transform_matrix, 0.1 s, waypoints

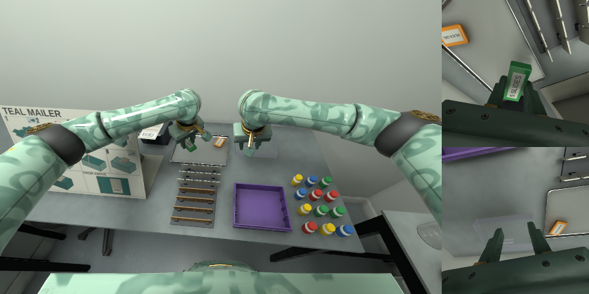R 494 -102 111, 24 -8 -97, 1 100 -8, 44. L 532 131 86, 18 16 -97, -66 75 0, 31. Base. Head 0 50. Camera 136 0 531, 64 0 -77, 0 -100 0
right matrix: -0.970 0.011 0.244 0.494 -0.009 0.997 -0.081 -0.102 -0.244 -0.081 -0.966 0.111; gripper: 0.044
left matrix: -0.731 -0.658 0.180 0.532 -0.638 0.753 0.164 0.131 -0.244 0.005 -0.970 0.086; gripper: 0.031
base: 0.000 0.000 0.000
head: 0.000 0.871

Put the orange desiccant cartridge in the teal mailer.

right matrix: -0.938 0.218 0.269 0.543 0.196 0.975 -0.104 -0.050 -0.285 -0.045 -0.957 0.103; gripper: 0.047
left matrix: -0.851 -0.486 0.200 0.496 -0.473 0.874 0.113 0.154 -0.230 0.001 -0.973 0.096; gripper: 0.028
base: 0.000 0.000 -0.001
head: -0.001 0.867
